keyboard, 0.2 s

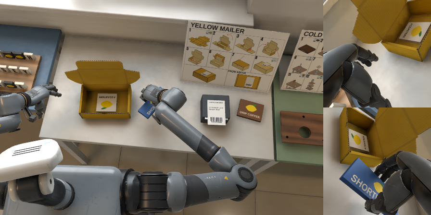R -25 1180 496, 7 99 10, -80 -1 60, 50, tips 17 14 123, 27 80 124, 6 80 125, -15 76 120. L -461 1171 483, 0 100 -2, -49 -1 -87, 96, tips 17 13 122, 29 -106 123, 6 -107 125, -18 -107 121. Base. Camera 1298, 1 93 37, 100 -1 0

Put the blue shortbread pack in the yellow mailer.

R> a25 s1 e8 x15 thumb 1 1 0
